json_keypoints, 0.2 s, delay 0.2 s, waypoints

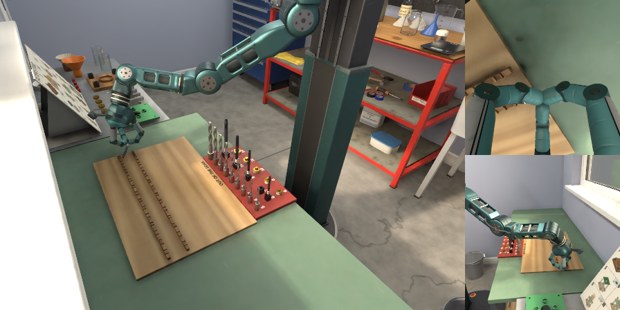R 638 -173 35, 0 -1 -100, -80 -61 1, 3, tips 0 -7 134, 6 4 135, -14 8 137. Base. Camera 715 791 657, -37 -71 -60, -89 45 1
{"arm": {"points": [638.9, -172.5, 155.3, 647.6, -166.0, 35.3, 629.0, -180.2, 35.4], "thumb": [0.0, -6.9, 134.3], "index": [6.1, 3.5, 135.2], "middle": [-14.0, 8.1, 137.2]}, "base": [0.0, 0.0, 0.000]}

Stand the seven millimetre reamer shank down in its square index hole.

{"arm": {"points": [638.6, -173.9, 178.8, 646.3, -167.2, 58.8, 630.3, -179.1, 58.8], "thumb": [0.0, 3.2, 126.0], "index": [-10.2, -6.1, 119.8], "middle": [6.3, -3.1, 120.2]}, "base": [0.1, 0.0, 0.000]}
